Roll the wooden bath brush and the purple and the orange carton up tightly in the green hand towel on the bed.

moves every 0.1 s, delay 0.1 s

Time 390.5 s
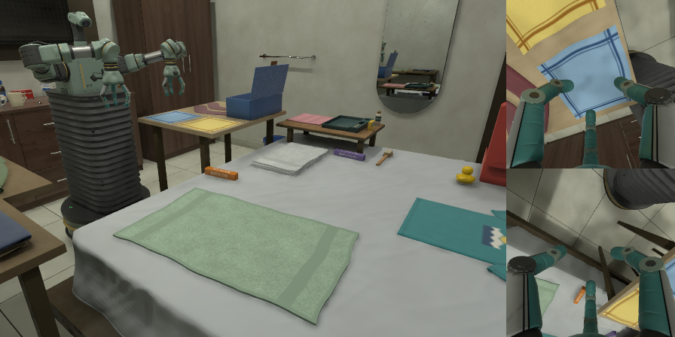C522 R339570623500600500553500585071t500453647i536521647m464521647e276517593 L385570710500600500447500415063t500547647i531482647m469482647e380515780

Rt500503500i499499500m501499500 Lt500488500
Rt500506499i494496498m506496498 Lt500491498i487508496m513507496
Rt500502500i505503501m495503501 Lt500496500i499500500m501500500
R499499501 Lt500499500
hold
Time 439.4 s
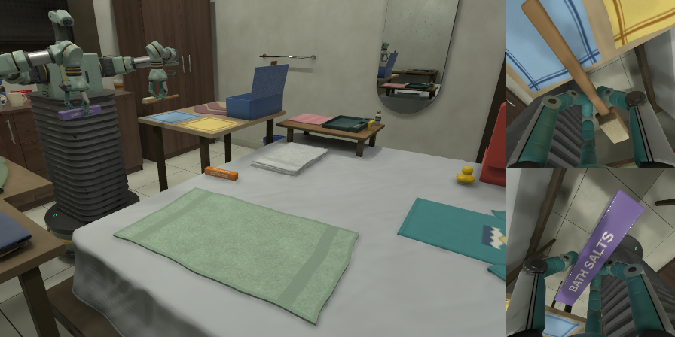C522 R316573588500600500417500555021t500471646i506512640m495512639e253526559 L375573680500600500583500445011t500518646i505490642m494490642e374525751

B538488500
B542488500
B545486501
B549485501
B552484501
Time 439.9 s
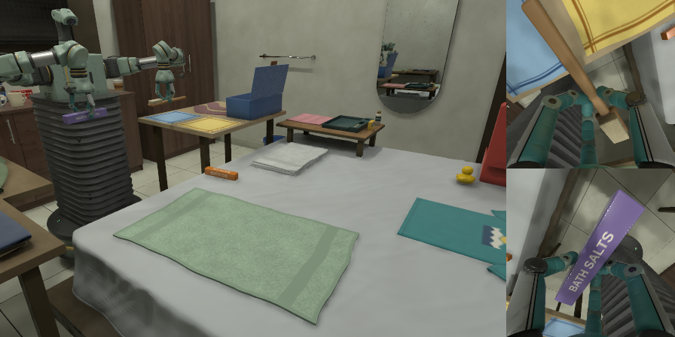C522 R330573572500600500416500555021t500471646i506512640m495512639e266526544 L389573664500600500583500445011t500518646i505490642m494490642e387525736

B555484501
B558483501
B560482501
B561481501
B561481501
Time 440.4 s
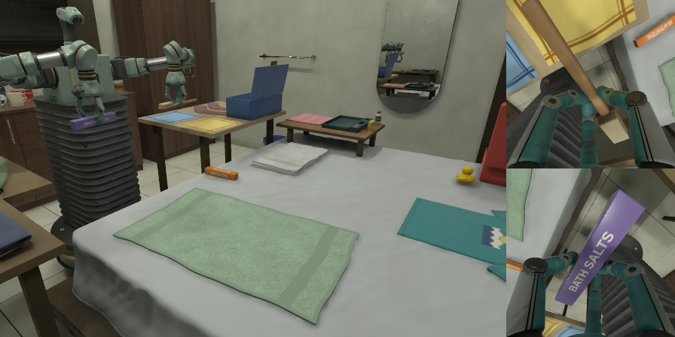C522 R349573549500600500416500555021t500471646i506512640m495512639e285526522 L408573642500600500584500445011t500518646i505490642m494490642e406525714

B562481501
B562481501
B562481501
B561482501
B560483501
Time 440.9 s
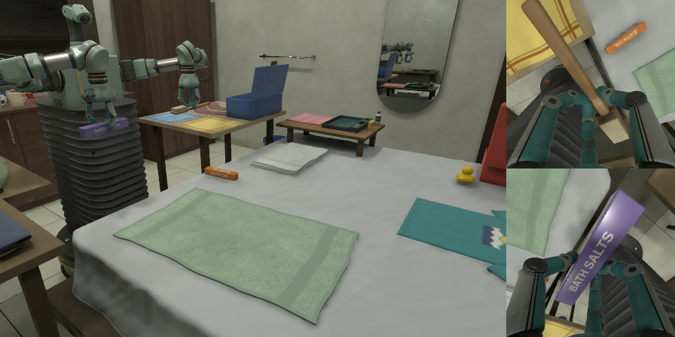C522 R370573525500600500416500554021t500471646i506512640m495512639e306526497 L428573618500600500584500445011t500518646i505490642m494490642e426525690

B557483501
B555483501
B552484501
B549485501
B545486501
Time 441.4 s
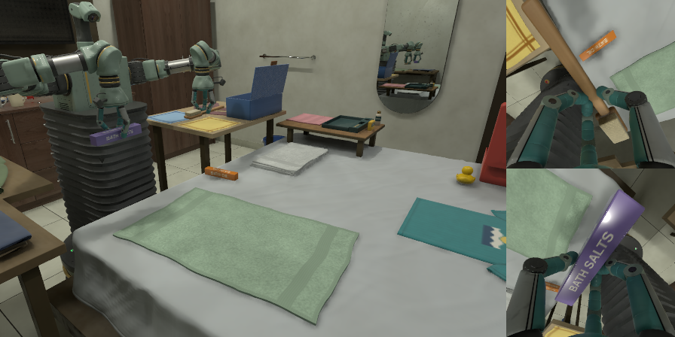C522 R389573503500600500416500554021t500471646i506512640m495512639e325525474 L447573596500600500584500446011t500518646i505490642m494490642e445525668

B542487501
B538489500
B533490500
B528492500
B523493501
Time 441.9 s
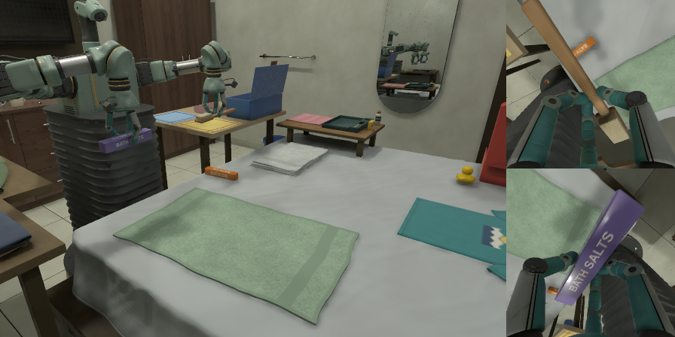C522 R403573487500600500416500554021t500471646i506512640m495512639e339525458 L460573581500600500584500446011t500518646i505490642m494490642e458525652

B518495501
B512496500
B507498500
hold
hold
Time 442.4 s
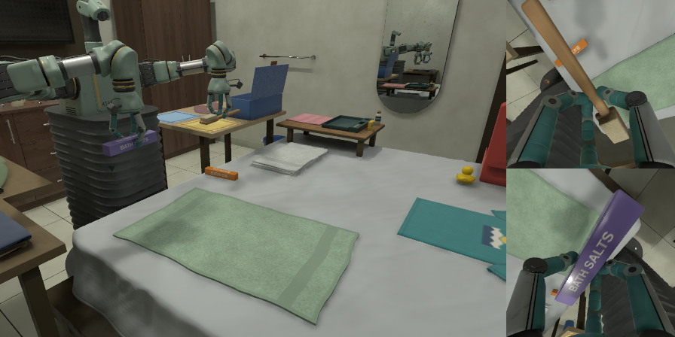C522 R407573482500600500416500554021t500471646i506512640m495512639e345525451 L465573575500600500584500446011t500518646i505490642m494490642e464525645

hold
hold
hold
R504511494 L494513484
R509523489 L488527468
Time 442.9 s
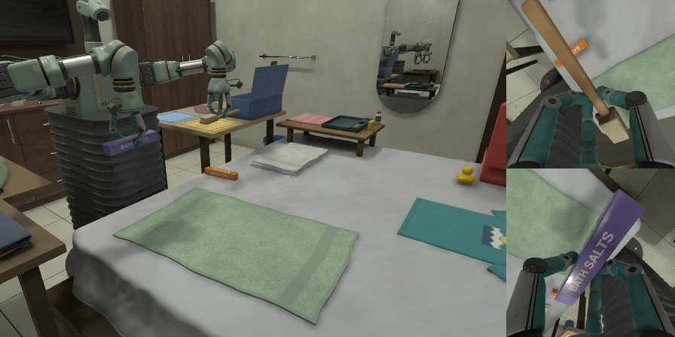C522 R407573482500600500416500554021t500471646i506512640m495512639e345526451 L465573576500600500584500446011t500518646i505490642m494490642e464525645

R513534484 L482540453500499500500
R515539480 L480546445
R515541480500499500500 L480548443
R515540480 L479548444
R515540480 L479548445
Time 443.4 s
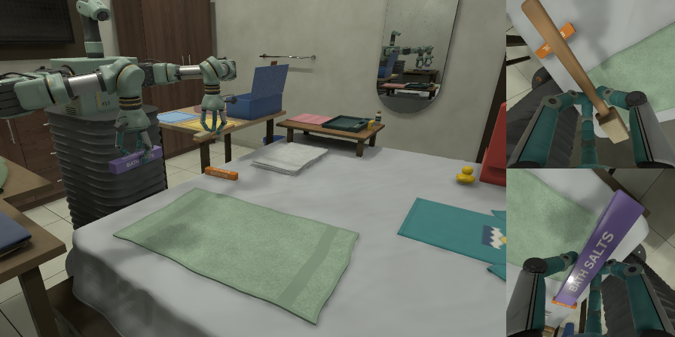C522 R413586476499600500416499554021t500471646i506512640m495512639e347535451 L459588558500600501585501447011t500518646i505490642m494490642e466533630

R515540480 L479548445499499500500
R515541481 L479549444
R516541481500499499500 L479549444
R516541481 L479549444
R516540480 L480549446499499499500
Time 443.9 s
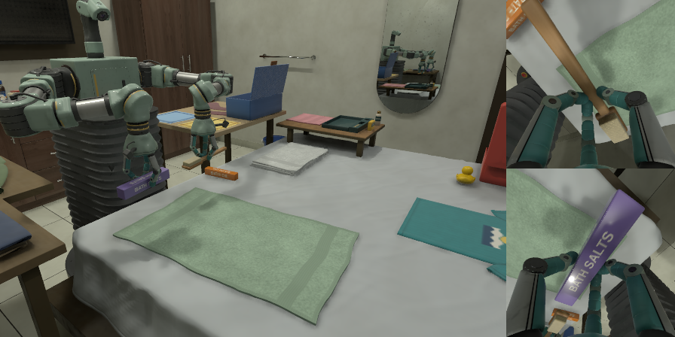C522 R419602468499600501415499553021t500471646i506512640m495512639e350547453 L452607537499600501585501448011t500518646i505490642m494490642e464545608

R515540481 L481551449
R515540481 L483554453
R515540481499499500500 L485557459
R515539482 L488560466
R511528487 L491559474
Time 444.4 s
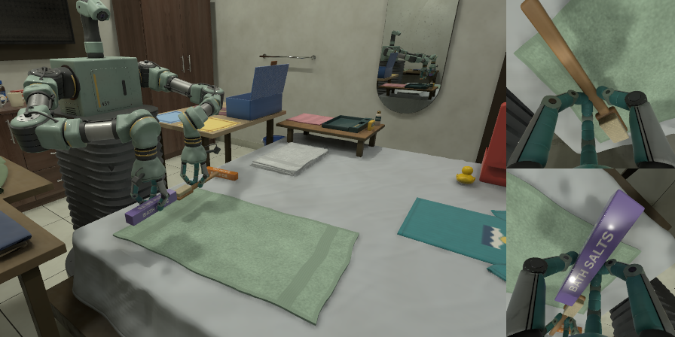C522 R425617461499600501415499552021t500471646i506512640m495512639e354558456 L446627518500600501586500448011t500518646i505490642m495490642e455558589

R506516493 L493555480
R502505498499500499500 L495545488
L497533494t500478488i482514485m517514486
L499520499t500492497i494506496m506505496
Lt500501500i501500500m499500500
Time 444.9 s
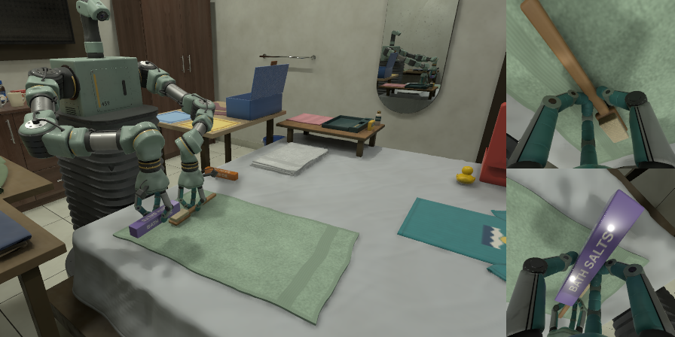C522 R427623458500600500414500552021t500471646i506512640m495512639e357562459 L443646511500600500586500448011t500518646i505490642m494490642e446570580

L500503501500500500500t500502500i502499500m498499500
Lt500503499i503499500m497499500
Lt500503500i503498500m497499500
Lt500506500i510498502m490498502
Lt500506501i512498503m487497504
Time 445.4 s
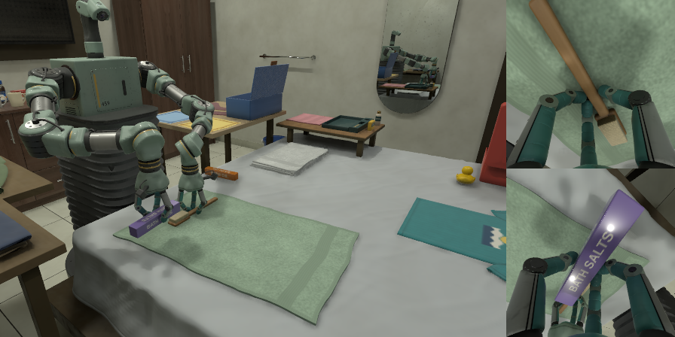C522 R427623458500600500414500552021t500471646i506512640m495512639e356562459 L443648511500600500586500448019t500522646i509488643m491488642e445571580

Lm489499504
Li507500502
L499495501
L500480502m498500500
L500462503t500505500i506497500m493498500e510483504
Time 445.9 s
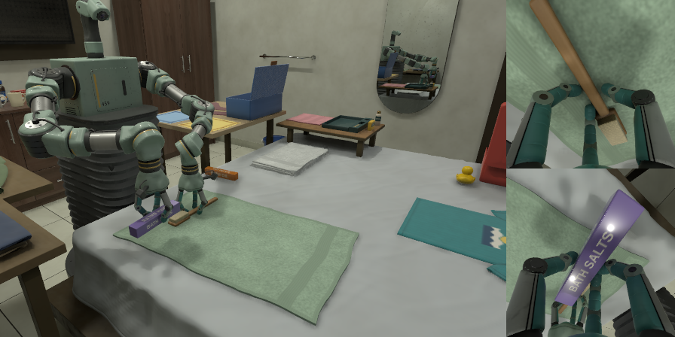C522 R427623458500600500414500552021t500471646i506512640m495512639e356562459 L443647511500600500586500448035t500527647i521488646m479487647e445571580

L502452511500504500500t500512500i512493501m487494500
R501499503 L504452521500509500500t500513500i514492500m487493500
R506504511 L506465535500516500500t500509500i510494500
R512510522 L509477545500521500500
R517516531 L511488553500525500500i502499500
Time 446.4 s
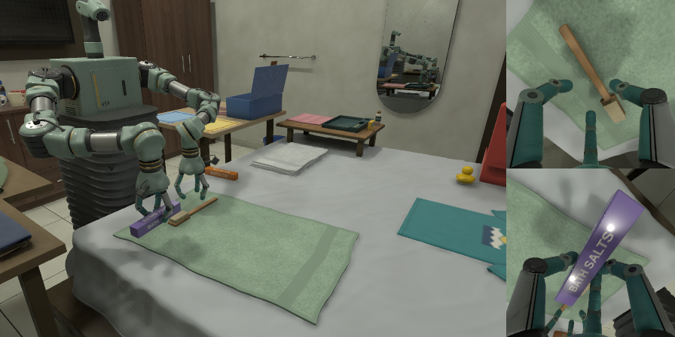C522 R428624459500600500414500552021t500471646i506512640m495512639e357563459 L445633517501600500580500440064t500541647i534480646m466481647e451564585

R520519535 L512493557500527501500
R521520536 L512495559500528501500
R520520536 L511496559500528501500
R519522534 L511496559501528500500
R517524531 L512496559501528500500
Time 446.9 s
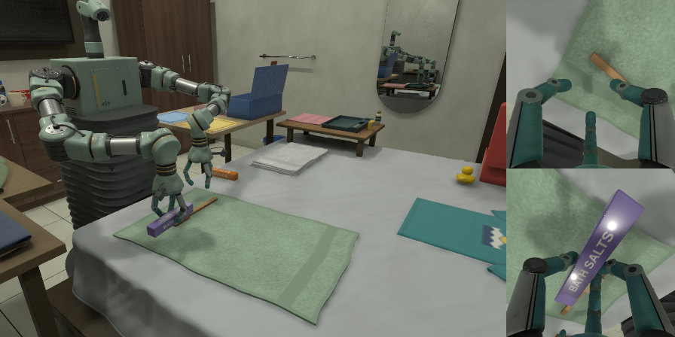C522 R435632471500600500414500552021t500471646i506512640m495512639e364567465 L449630538500600500555500417066t500541647i535480646m465480646e461559604

R514527525 L512496559501527500500
R510529518 L512496559500527500500
R505527511 L511496559500527500500
R502523506t500526488i485485487m514485488 L512496559500528500500
R500515503t500509497i495494497m505494497 L511496559501528500500
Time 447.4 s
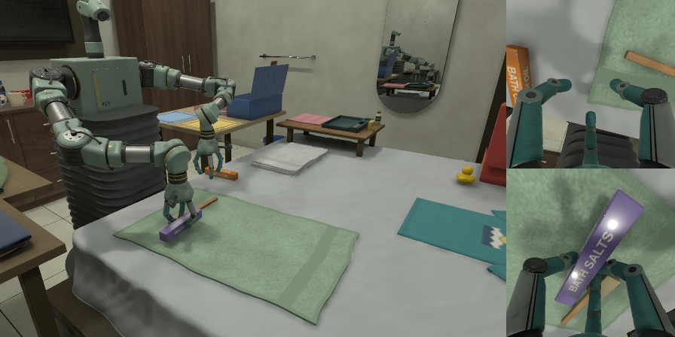C522 R440643479500600500414500552021t500471646i506512640m495512639e370573472 L454629560501600500522499403066t500541647i535480646m465480646e465554625

R499508501t500499500i501500500m499500500 L511497558501528501500
Rt500498500i502501500m498501500 L511497557501528500500
Rt500497500i503501500m498501500 L511497556500528500500
Rt500497500i503502500m497502500 L511499556500528500500
Rt500492500i517506504m484506504 L511500554500528500500
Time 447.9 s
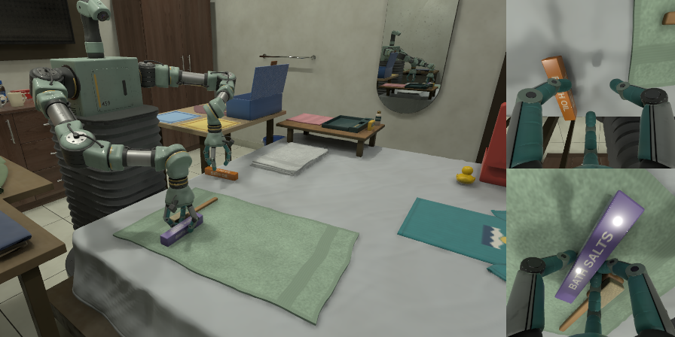C522 R440646479500600500414500552027t500467646i508514641m493514640e371576474 L459629581500600500486500401066t500541647i535480646m465480646e464548646

Rt500494500i521505505m480505505 L510503551500528500500
Rt500498500i518503505m481503505 L509505546501526500500
Rt500502500i511501502m488501503 L506505533500519500500
Ri505500501 L503503520
Rm497500501 L500501509500505500500
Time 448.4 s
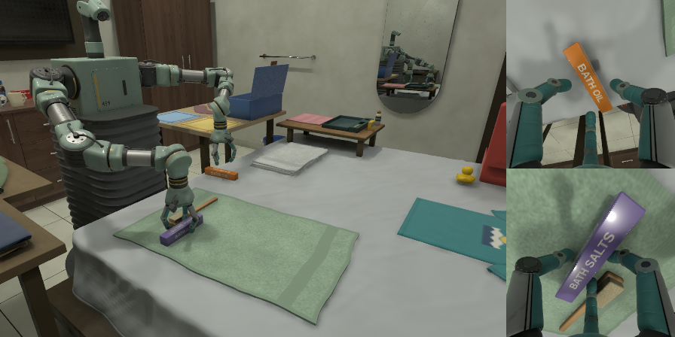C522 R440646479500600500414500552055t500462646i529518646m471518646e371576474 L462630598500600500455500411066t500541647i535480646m465480646e460545663

L499499503
hold
Rm499500500
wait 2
L499498499
R498498499
L499498498
hold
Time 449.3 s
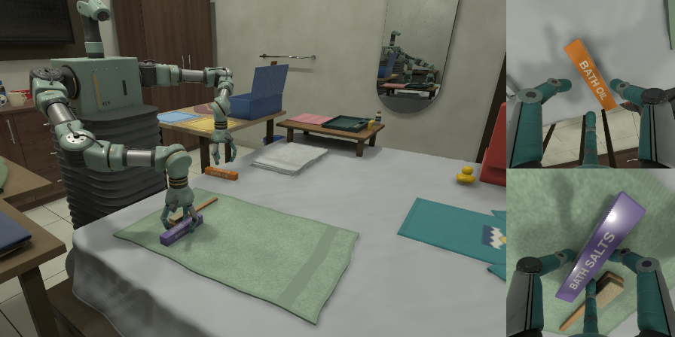C522 R440646479500600500414500552057t500463646i531518646m469518647e371576474 L463631600500600500453500412066t500541647i535480646m465480646e459545665

hold
hold
R499481500 L497512499
R497464500t500496500i505502500m496502500 L496526498
R489451500t500494500i507503500m494503500 L495536498
R476450501500500499500 L496537498
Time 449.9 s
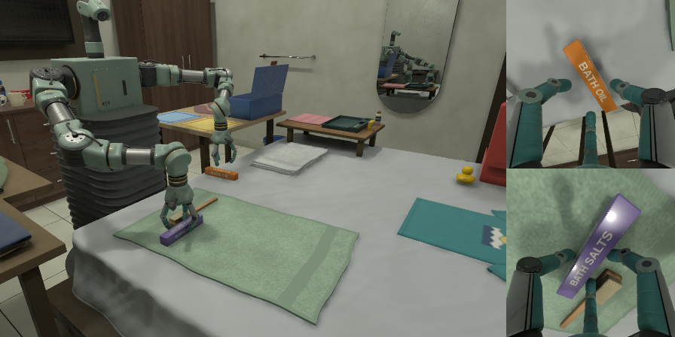C522 R440642479500600500414500552058t500463646i531518646m468519647e370574473 L462633599500600500453500412066t500541647i535480646m465480646e459546664

R458463503499500498500 L497533498
R442476504 L497527499t500496500i497502500m504502500
R431489506498500497500 L498518499t500488500i490506500m510506500
R425496506 L498510500t500488500i490506500m510506500
R424503507499500497500 Lt500487500i502499500m498499500
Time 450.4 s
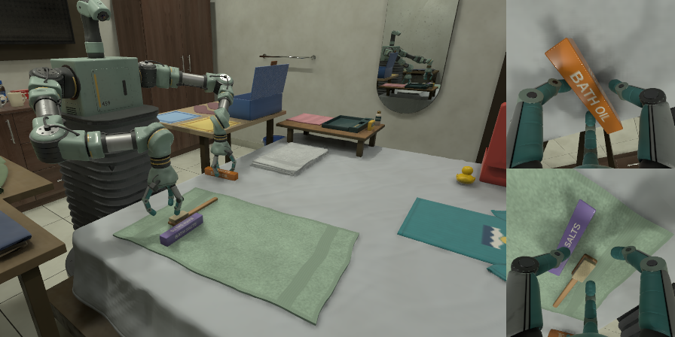C522 R426629480503600498414503552069t500457646i537521646m463521647e357568461 L461646599500600500453500412059t500537647i533481647m468481647e459553661

R426511506499500498500 Lt500495499i495503499m506503499
R435526506 Lt500484493i479512490m521513490
R446537505 Lt500473485i463522478m537522478
R464533504500500500500 Lt500467481i463524473m537524473
R479521502 Lt500466480i477522482m524522481
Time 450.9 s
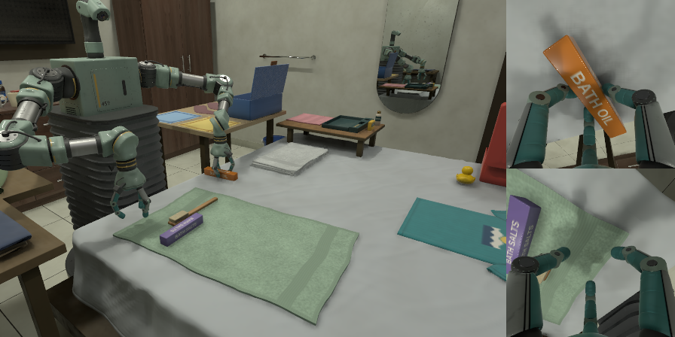C522 R401635482506600496415507552069t500457646i537521646m463521647e334571454 L461647599500600500453500412031t500528646i515486642m485486643e459554661

Li481521483m520521482
Lt500465481i482521484m519521483
hold
hold
L500482500t500467482m518521482
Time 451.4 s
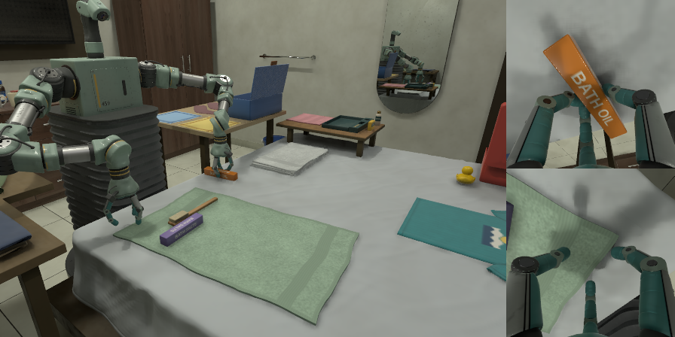C522 R396640483506600496415507552069t500457646i537521646m463521647e329573454 L461647599500600500453500412023t500527646i506486639m495486640e459554661

L499466499i483521484m517521483
L500455493500497500500
L499455485500494500500t500468483i484520485m516520484
L499466475500487500500
L499478467500482500500
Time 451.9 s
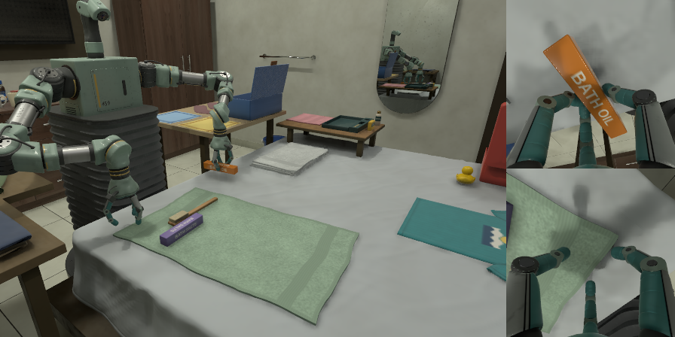C522 R395640483506600496415507552069t500457646i537521646m463521647e329573454 L462637597500600500455500411022t500527646i506486639m494486640e460549662

L500488460500477500500i485520486m516520485
L500494456500475500500t500469484
L499497454500474500500
L499498453500473500500
L499499453500473500500
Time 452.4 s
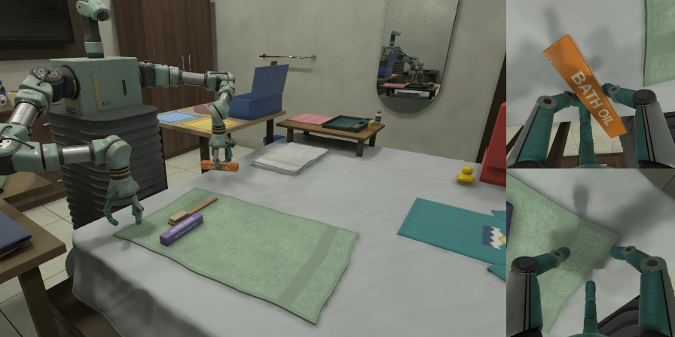C522 R396640483506600496415507552069t500457646i537521646m463521647e329573454 L462632583500600500480500402022t500528646i506486640m495486640e463550650

L499498453500473500500
L499498453500474500500
L499498453499474500500
L499498453499474500500
L499498453499474499500
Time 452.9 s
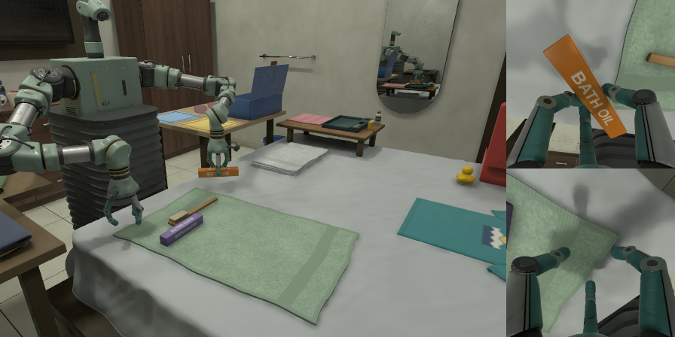C522 R395640482506600496415507552069t500457646i537521646m463521647e329573454 L462632565500600500515501401022t500528646i506486640m495486640e465554633

L499498453500474499500
L499499453500474499500i486519487m515519486
L499499453500473500500
L500498453500473500500
L500498453499473500500
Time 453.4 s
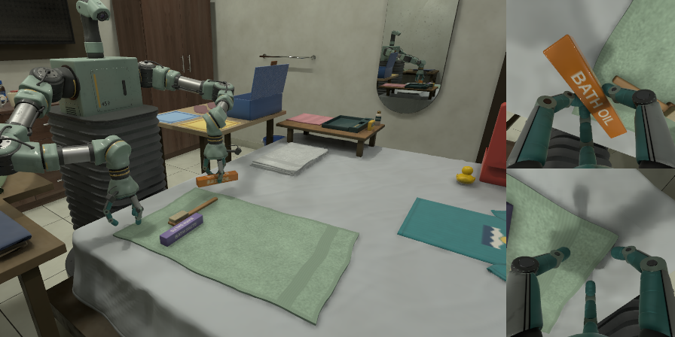C522 R395640482506600496415507552069t500457646i537521646m463521647e329573454 L462632547500600500547500412023t500527646i506486640m495486640e464557616

L500498454499474500500
L499498454499474499500
L499499455500474499500
L499503457500476499500
L499509460500479500500
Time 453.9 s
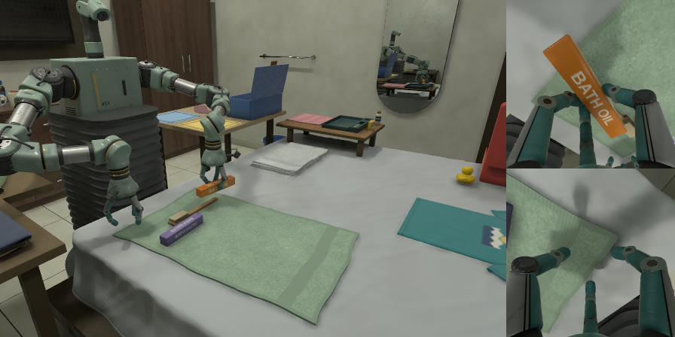C522 R395640482506600496415507552069t500457646i537521646m463521647e329573454 L462632530500600500574500433023t500527646i506486640m495486640e459560599

L500520466499486500500
L500528472499492500500
L500525482
hold
hold
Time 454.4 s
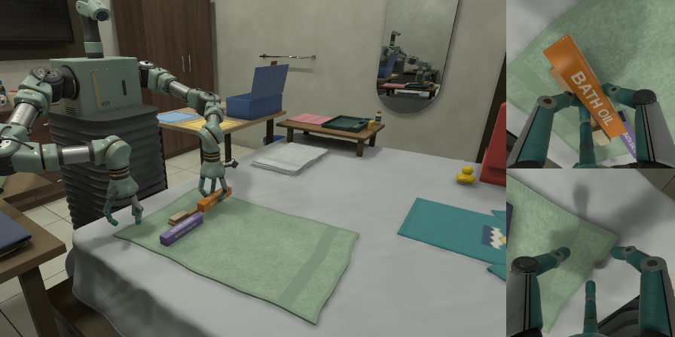C522 R395640482506600496415507552069t500457646i537521646m463521647e329573454 L462639517499600500585501448023t500527646i506486640m495486640e451565585

hold
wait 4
L499498502
hold
L500498503
hold
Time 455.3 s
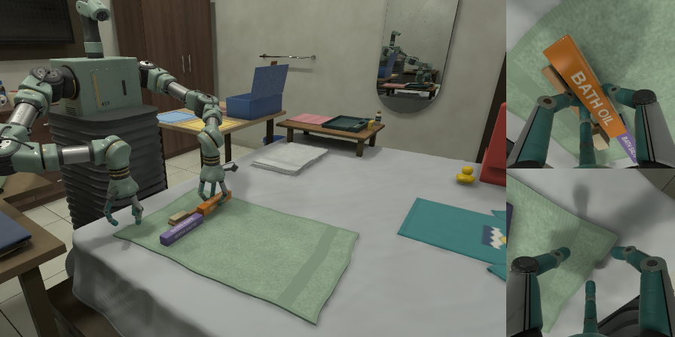C522 R395640482506600497415507552069t500457646i537521646m463521647e329573454 L462641516500600500586500448022t500527646i506486640m495486640e450566584

L500498502
hold
hold
L499502500
L498507499
L497511498
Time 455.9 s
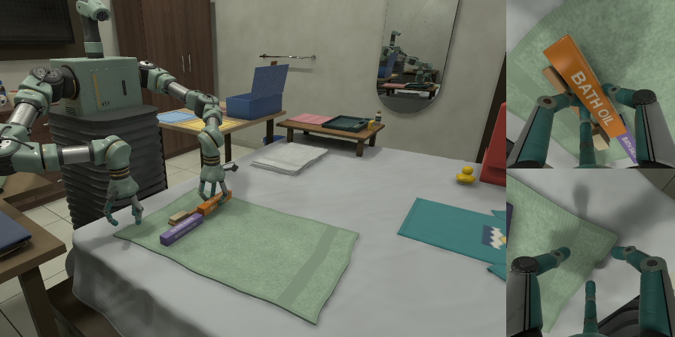C522 R395640482506600497415507552069t500457646i537521646m463521647e329573454 L462641516500600500586500448022t500527646i506486640m495486640e450566584

L497513497t500476490i487512491m513512490
L497509498t500492497i496505497m504505497
Lt500501500i501500500m499500500
Lt500502500i502499500m498499500
Lt500503500i503499500m497499500
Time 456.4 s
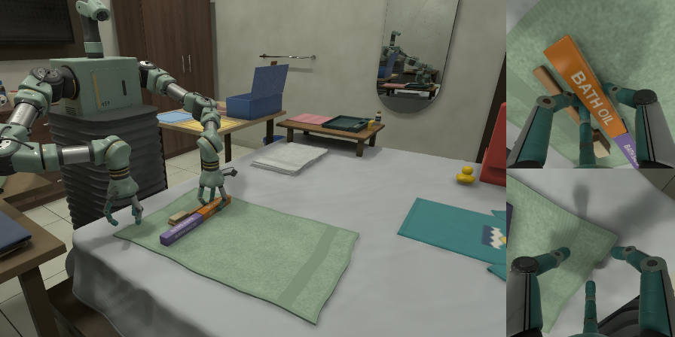C522 R395640482506600497415507552069t500457646i537521646m463521647e329573454 L461646515500600500586500448026t500530646i507485640m493485641e447568582

Lt500503499i503499500m497499500
Lt500509500i517494504m483494504
Lt500507500i520497505m480497505
Lt500503501i518498505m482498505
Li511501503m489501503
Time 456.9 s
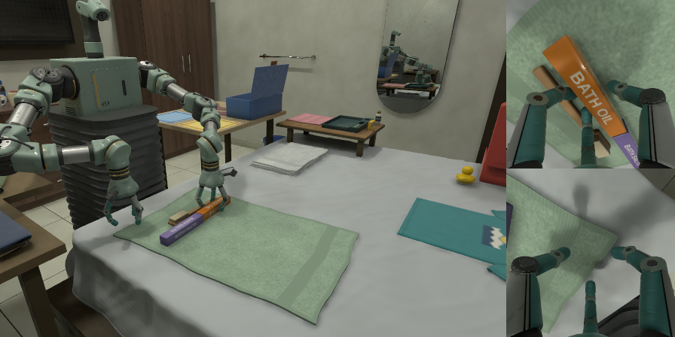C522 R395640482506600497415507552069t500457646i537521646m463521647e329573454 L461646515500600500586500448049t500538646i523481644m477481645e447568582

hold
hold
Li502500501m498500500
hold
Li501500500
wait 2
L500481501
L499464502t500504500i504498500m496498500
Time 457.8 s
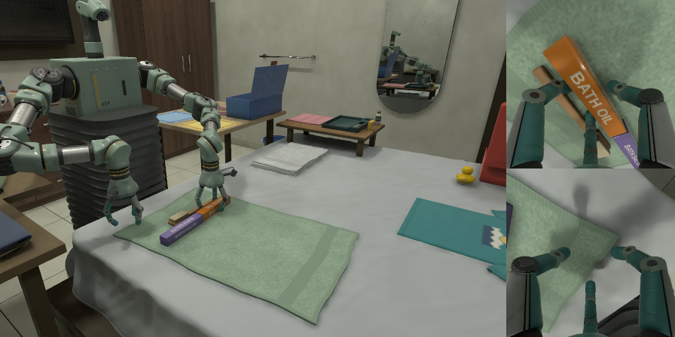C522 R395640482506600497415507552069t500457646i537521646m463521647e329573454 L461646515500600500586500448057t500537647i531482646m468482647e447568582

L494451509t500506500i506497500m494497500
L487449519500500499500m495497500
L476462534499500498500i503498500
L468476547
L462489556498500497500
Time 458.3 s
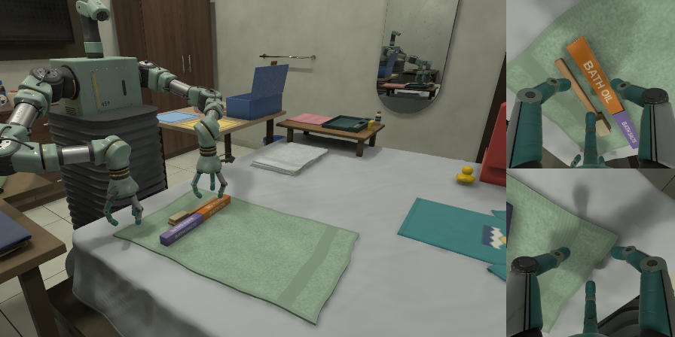C522 R395640482506600497415507552069t500457646i537521646m463521647e329573454 L459631518501600499586499448068t500542647i536479646m463479647e454560588

L459496561
L457503561498500497500
L458510559
L463524553499500498500
L470535544
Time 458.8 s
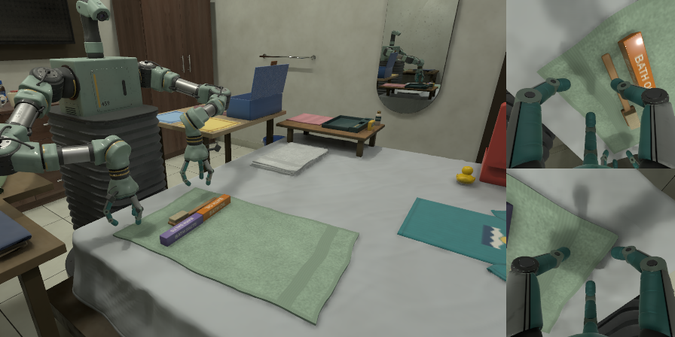C522 R395640482506600497415507552069t500457646i537521646m463521647e329573454 L444630539505600497585494448069t500543647i537479646m463479647e461561608

L479533530
hold
hold
hold
L499500501
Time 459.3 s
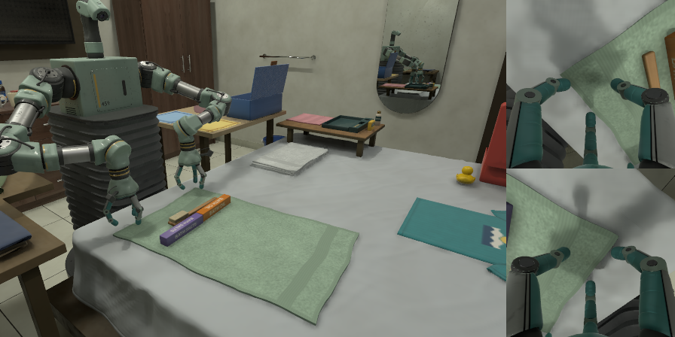C522 R395640482506600496415507552069t500457646i537521646m463521647e329573454 L437640550506600496585493449069t500543647i537479646m463479647e460568616

hold
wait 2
R495506504498500497500 L494506504499500498500
R490513507497500495500 L489514507497500496500
R488519508497500494500 L486519509497500495500
R490519507497500495500 L488520508497500495500
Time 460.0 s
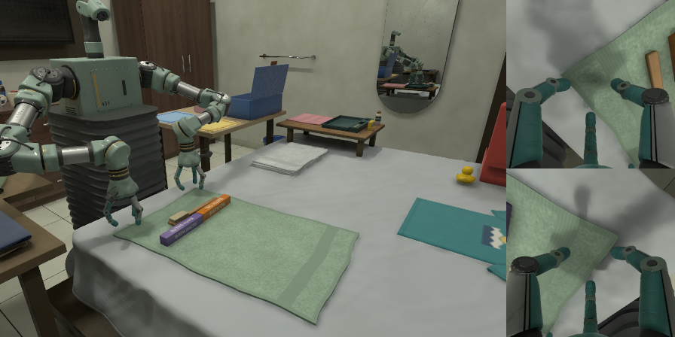C522 R395642483508600495415509551069t500457646i537521646m463521647e328574454 L436642551508600496585491449069t500543647i537479646m463479647e460570616

R494517504 L493517505
R497514503 L496515503
R499509501 L499510501
hold
L500505501
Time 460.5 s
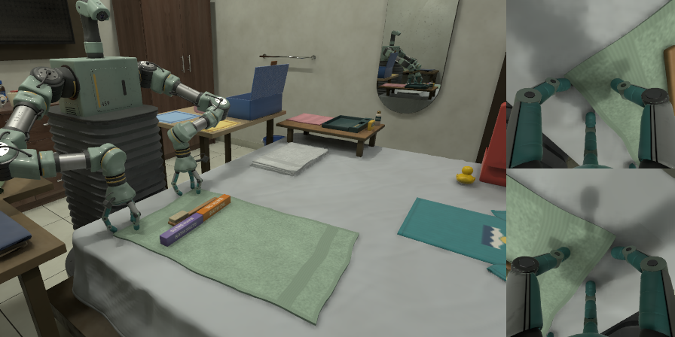C522 R392648484512599493415514551069t500457646i538521646m463521646e324578456 L433648553512599493585486449069t500543647i537479646m464479646e458574617

Ri499501501 Lm499499501
Rm499501501 Li500499501
hold
R500504500 L501504501m498499501
R504504498 L505504499
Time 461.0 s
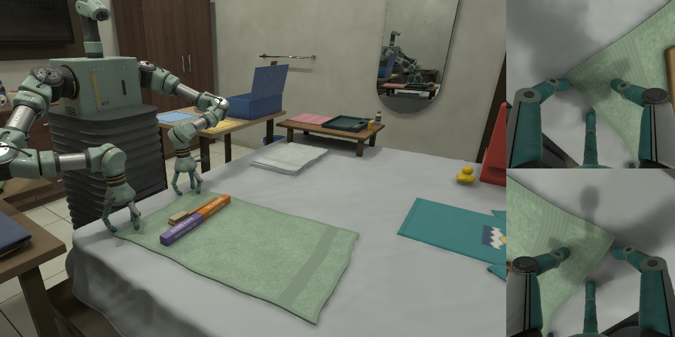C522 R392648484512599493415514551069t500457646i537521646m463521646e325578456 L433648553511599493585487449069t500543647i537479646m464479646e458574617

R508503495i499501501 L509503496m498498502
R513502493i499501502m499501502 L513503493i500499502
R516502491 L517502491
R517502490m499498501 L519502490i501501501
R516502490500500500500t500504500i498495500m502496500 L518502490500500500500t500496500i498505500m501506500
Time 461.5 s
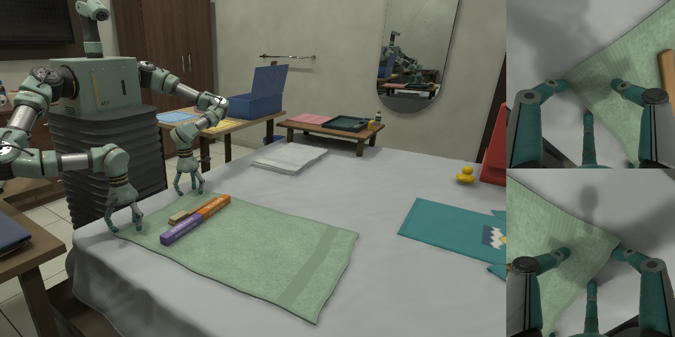C522 R396647483511599493415513551072t500457646i537525647m463525647e327578456 L436647551511599494585488449072t500543647i537475647m463474647e458574617

R513502492503500505500i497494500m503495500 L515502492503500505500t500495500i497506500m502506500
R510502494507500511500t500505501m504496500 L511502495506500510500t500495500m503506500
R506501497507500511500t500505500i497495500m504496500 L507501497506500510500t500494500i496504500m504504500
Rt500505500i496496500m504496500 Lt500494500i496504500m504504500
Rt500505500i496496500m504496500 L501499500502500503500t500494500i495503500m504504500
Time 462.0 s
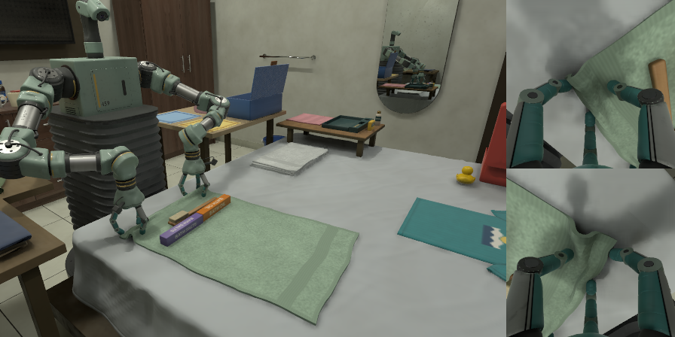C522 R400648480502600499414502552061t500464647i533520647m466521647e333577456 L440648548502600499585498448061t500536647i534480647m465479647e459573615

Rt500505500i495497500m504497500 Lt500495500i495503500m504503500
Rt500505500i495497500m505497500 Lt500494500i495503500m505503500
Rt500506500i495497500m505497500 Lt500494500i495503500m505503500
Rt500505500i495497500m505497500 L499500501t500493500i495503500m505503500
Rt500506500i495497500m505497500 Lt500498499i495503500m505503500
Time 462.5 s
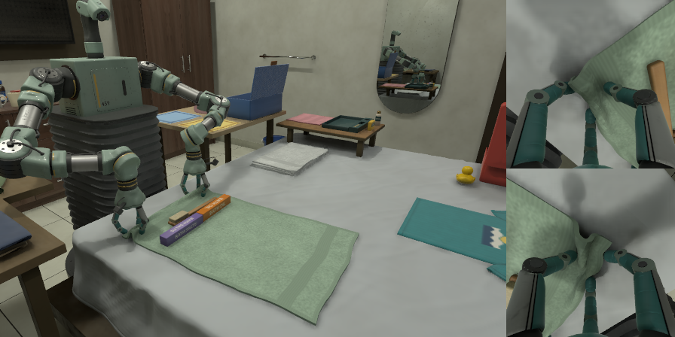C522 R400648480501600500414501552047t500468647i527516647m472516647e334577456 L440648548501600500586499448047t500531648i527484647m472484647e459572614

Rt500506500i495497500m505497500 Li495503500m505503500
Rt500504500i495497500m505497500 Li495503500m505503500
Rt500501499i495497500m505497500 Li495503500m505503500
Ri495497500m505497500 L499500501500500501500t500499500i495503500m505503500
Ri495497500m505497500 Li495503500m505503500
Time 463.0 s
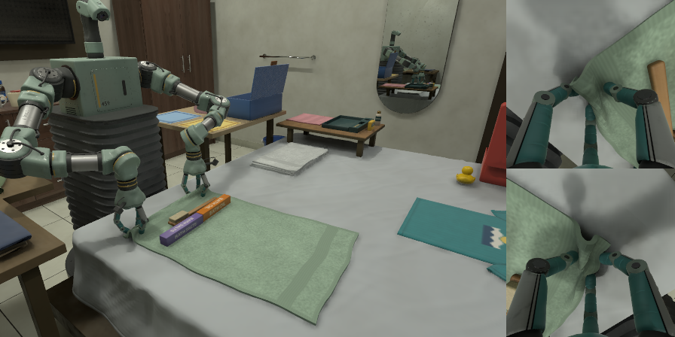C522 R400648480501600500414501552035t500470647i520512647m479512647e334577456 L440648548501600500586499448036t500531647i520488647m479488647e459572614

Ri495497499m505497499 Li495503500m505503500
Ri495497500m506497500 Li495503500m505503500
Rt500501500i495497500m505497500 Li495503500m505503500
Ri496497500m505497500 Li494503499m505503499
Ri495497500m506497500 Li494504499m505503499
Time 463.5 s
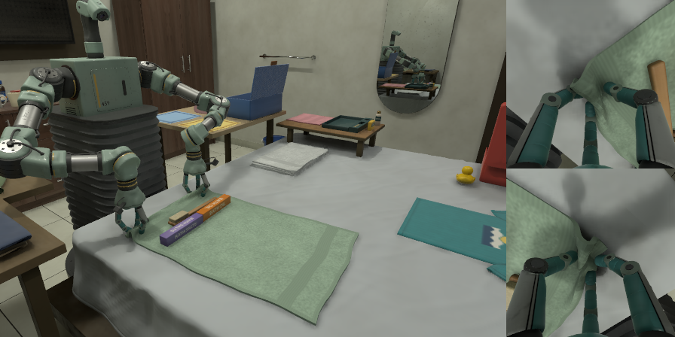C522 R400648480501600500414501552026t500470647i513508647m485509647e334577456 L440648548500600500586500448026t500531647i513492647m486492647e459572614

Ri495497499m506497499 Li495503500m505503500
Ri495497499m506497499 Li496503500
Ri495497499m506496499 Li495503500m504502500
Ri495498500 Li495503500m505503500
Ri494498499m506497499 Li495503500m505503500
